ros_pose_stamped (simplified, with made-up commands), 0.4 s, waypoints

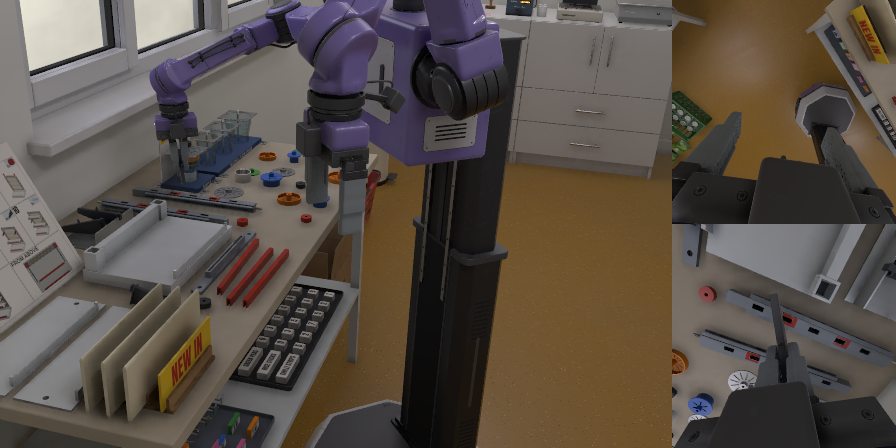R 388 -455 898, -5 6 -100, 99 -14 -5, 11. L 392 437 1145, 0 0 -100, 0 -100 0, 94. Base. Camera 758 1236 1521, -38 -83 -41, -91 41 3
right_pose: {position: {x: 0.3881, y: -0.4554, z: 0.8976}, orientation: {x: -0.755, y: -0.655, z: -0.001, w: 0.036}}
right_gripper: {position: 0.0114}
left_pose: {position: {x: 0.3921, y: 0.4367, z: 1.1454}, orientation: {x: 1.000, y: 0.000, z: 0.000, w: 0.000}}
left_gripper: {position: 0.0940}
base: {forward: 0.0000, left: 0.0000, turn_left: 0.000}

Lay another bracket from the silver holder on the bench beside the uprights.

right_pose: {position: {x: 0.3359, y: -0.4486, z: 0.8540}, orientation: {x: -0.506, y: -0.858, z: -0.021, w: 0.081}}
right_gripper: {position: 0.0003}
left_pose: {position: {x: 0.3921, y: 0.4369, z: 1.1453}, orientation: {x: 1.000, y: 0.000, z: 0.000, w: 0.000}}
base: {forward: 0.0001, left: 0.0000, turn_left: 0.000}
